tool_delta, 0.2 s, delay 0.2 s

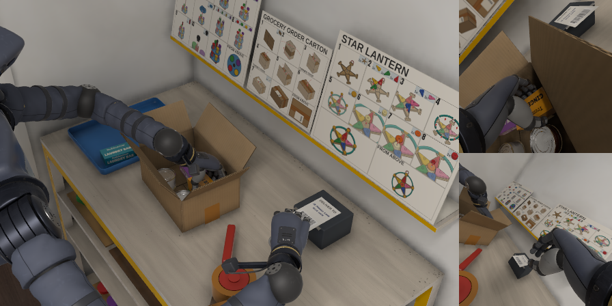R 117 931 896, 10 77 63, 12 -64 76, 11, tips 15 34 124, 21 60 126, 4 60 125, -13 60 122, -28 62 110. L -53 1101 1222, 0 100 0, -86 0 -51, 52, tips 16 -10 125, 21 -78 125, 4 -78 126, -13 -77 122, -27 -76 109. Base. Camera 1993, 0 62 78, 100 0 0

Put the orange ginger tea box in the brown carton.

R500500500500500500501t500500500m500500500r500500500l500500500 L500500499500500500513t499505500i500492500m500492500r500490500l500491500
